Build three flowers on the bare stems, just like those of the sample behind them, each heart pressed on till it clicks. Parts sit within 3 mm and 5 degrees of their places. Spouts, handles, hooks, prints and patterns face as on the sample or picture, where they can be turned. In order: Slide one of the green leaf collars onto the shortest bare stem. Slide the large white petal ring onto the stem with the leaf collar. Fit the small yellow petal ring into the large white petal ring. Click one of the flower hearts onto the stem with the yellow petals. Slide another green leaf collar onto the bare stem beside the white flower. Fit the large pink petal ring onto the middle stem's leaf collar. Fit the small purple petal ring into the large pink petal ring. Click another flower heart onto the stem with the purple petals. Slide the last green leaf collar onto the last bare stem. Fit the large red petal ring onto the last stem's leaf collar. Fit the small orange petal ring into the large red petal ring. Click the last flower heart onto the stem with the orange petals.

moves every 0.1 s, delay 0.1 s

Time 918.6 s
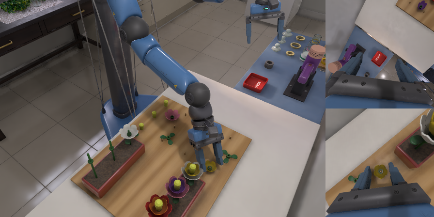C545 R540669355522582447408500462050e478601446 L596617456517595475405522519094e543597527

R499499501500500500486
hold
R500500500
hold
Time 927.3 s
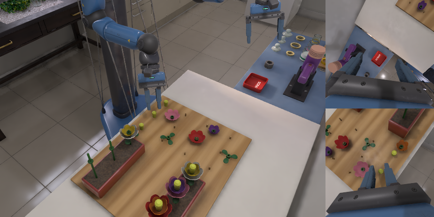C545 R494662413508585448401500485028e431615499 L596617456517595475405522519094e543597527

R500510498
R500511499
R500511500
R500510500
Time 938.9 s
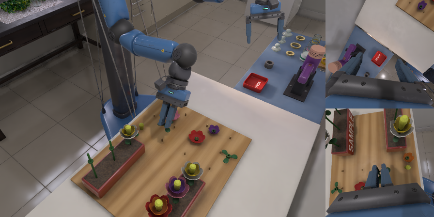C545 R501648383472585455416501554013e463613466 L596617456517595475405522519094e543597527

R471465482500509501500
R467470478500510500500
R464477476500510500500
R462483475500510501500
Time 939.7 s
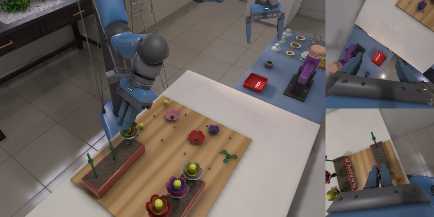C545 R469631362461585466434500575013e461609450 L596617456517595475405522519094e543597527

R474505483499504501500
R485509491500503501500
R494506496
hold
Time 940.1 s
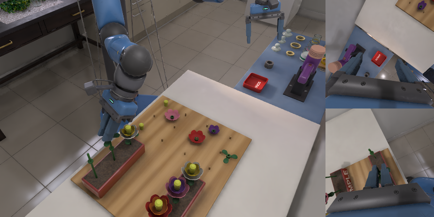C545 R461634356458585468438499578013e459608447 L595617456517595475405523519094e543597527

hold
R500500501
hold
hold
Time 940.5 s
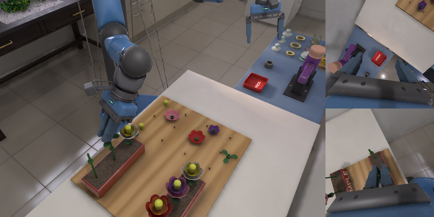C545 R461634356458585467438500578013e459608448 L596617456517595475405522519094e543597527

hold
R501501499
R502503499499500499500
R502505500
R500508500
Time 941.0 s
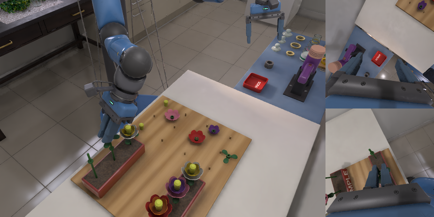C545 R461635356459585467438501578013e459608448 L596617456517595475405522519094e543597527

R499511500
R500513500
R500514501
R500513501
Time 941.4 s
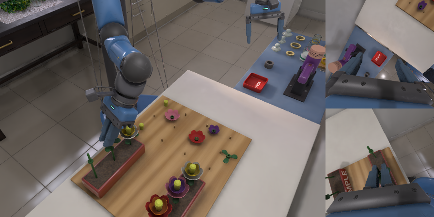C545 R461640356459585467438501578013e459608449 L596617456517595475405522519094e543597527

R500509500
R500505500
R500502500
hold
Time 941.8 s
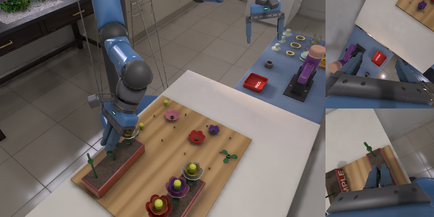C545 R461644356459585467438501578013e458609450 L596617456517595475405522519094e543597527

hold
R500499500500501500510
hold
hold
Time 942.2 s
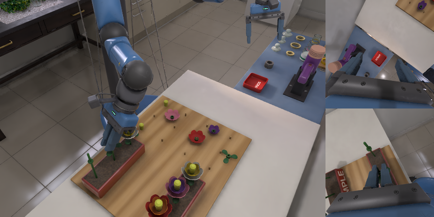C545 R461644356459585467439501579013e459609449 L596617456517595475405522519094e543597527

hold
hold
hold
R499498500
R499490500
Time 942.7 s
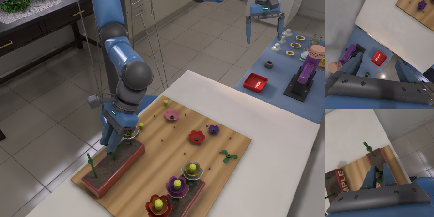C545 R461644356459585467439501579023e459609449 L596617456517595475405522519094e543597527

R500482501500499500540
R502475503500498500540
R506474507500497500540
R516483518500494500540
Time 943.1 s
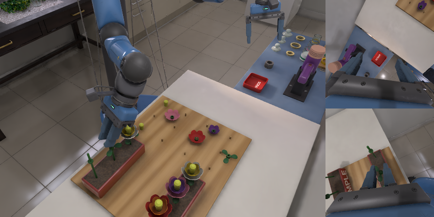C545 R462635357460585466437501578032e459608449 L596617456517595475405522519094e543597527

R526495530500491500531
R531504535500489501500
R531511536500488501500
R531515535500487500500
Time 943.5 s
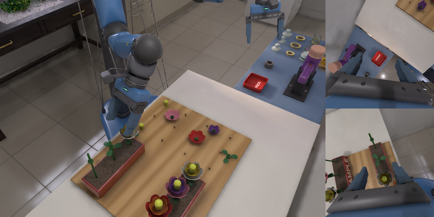C545 R473634370464585460426501568070e459613461 L596617456517595475405522519094e543597527

R531517534501486499500
R530519534501486500500
R529520533500485500500
R530521533500485500500
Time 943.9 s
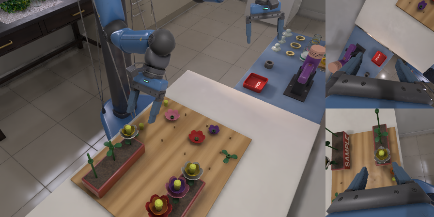C545 R487642385473585454414500550070e455616474 L596617456517595475405522519094e543597527

R530521533500486500500
R529522533501487499500
R528524532501487499500
R527525530500488500500
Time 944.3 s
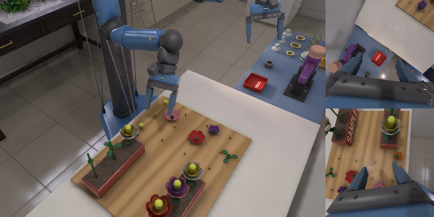C545 R501652400484585450405500531070e450617481 L596617456517595475405522519094e543597527

R524524527500490500500
R517521519500493499500
R510517512501496499500
R504509505
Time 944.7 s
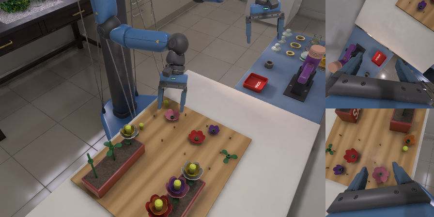C545 R510662410491585448402500518070e448617484 L596617456517595475405522519094e543597527

R501502501
hold
hold
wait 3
R500504500
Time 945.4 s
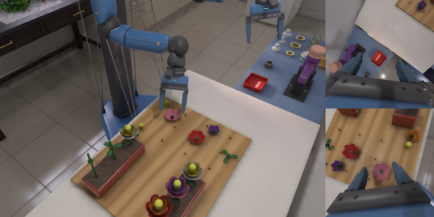C545 R510663411492585448401501517070e448617484 L596617456517595475405522519094e543597527

R500509500499501501500
R499511500
R500511500
R500509500
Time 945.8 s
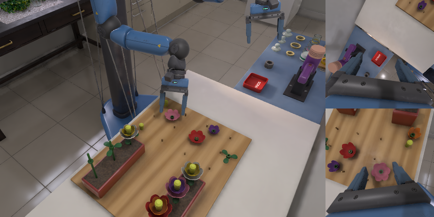C545 R510667411490585447402500518070e448617484 L596617456517595475405522519094e543597527

R500507500
hold
hold
R499500500500500500485
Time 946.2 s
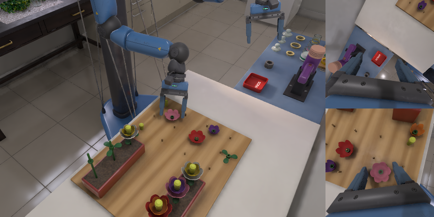C545 R510670410490585447402500518070e448617483 L596617456517595475405522519094e543597527

hold
hold
hold
hold
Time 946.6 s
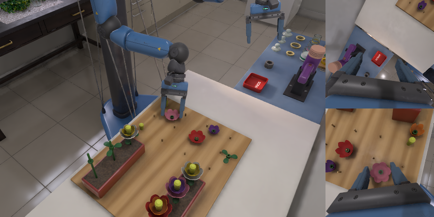C545 R510670410490585447402500518058e448617484 L596617456517595475405522519094e543597527

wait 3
R500492500
R500483500
R499476499
R496471496
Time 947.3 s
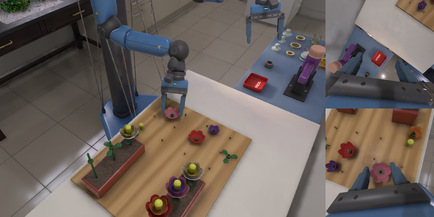C545 R510665410490585448402500518058e448617484 L596617456517595475405522519094e543597527

R490465488500499500500
R484461480
R478463474
R474467470500499500500
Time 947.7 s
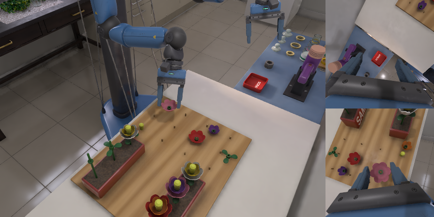C545 R505649404491585448401500517058e449617483 L596617456517595475405522519094e543597527

R472472468
R472475466499499500500
R471477465499499500500
R470480464500499500500
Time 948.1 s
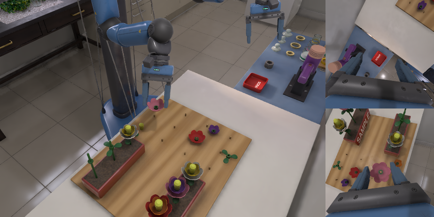C545 R492637389493585447401501515058e451616478 L596617456517595475405522519094e543597527

R469482464500499500500
R468484463500499501500
R468487463499499501500
R468490463499499500500
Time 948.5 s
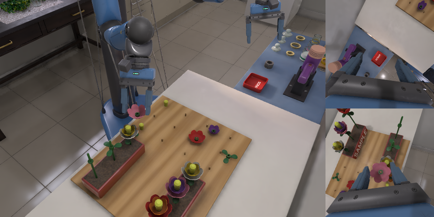C545 R478630373493585447401500513058e453615468 L596617456517595475405522519094e543597527

R469495463
R471501465
R480509477
R489514488500499500500
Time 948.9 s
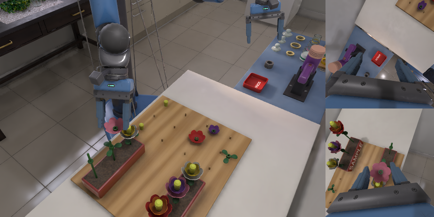C545 R465629357494585447401501512058e452613459 L596617456517595475405522519094e543597527

R496509496
hold
hold
hold
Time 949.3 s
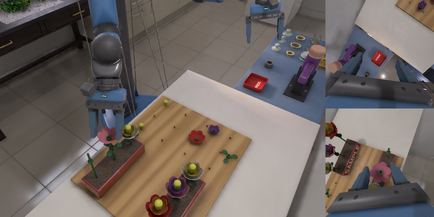C545 R463632356495585447401501511058e451613459 L596617456517595475405522519094e543597527

R500500500
hold
hold
hold
R500502500
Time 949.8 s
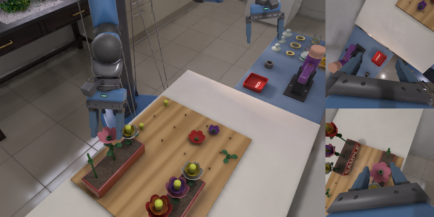C545 R463632356495585447401501511058e451613459 L596617456517595475405522519094e543597527

R501504500
R500506500
R500508500500500501500
R500510500
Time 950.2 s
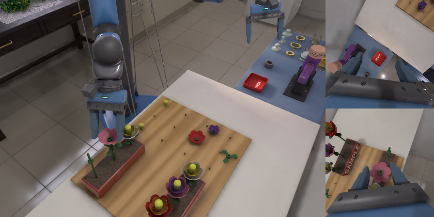C545 R463634355494585447401500511058e451613460 L596617456517595475405522519094e543597527

R500510500
R500510501
R500508500
R500506500
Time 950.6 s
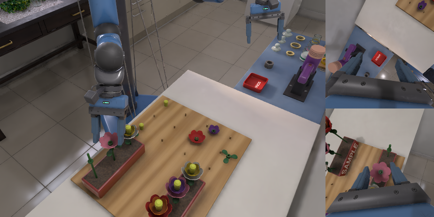C545 R464639356494585447401500511058e451613461 L596617456517595475405522519094e543597527

R500503500
R500501500
hold
hold
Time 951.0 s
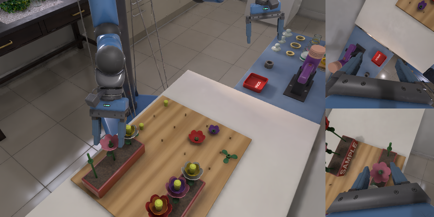C545 R464640355494585447401500511058e451614461 L596617456517595475405522519094e543597527

R500500500500500500509
hold
hold
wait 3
R500494501
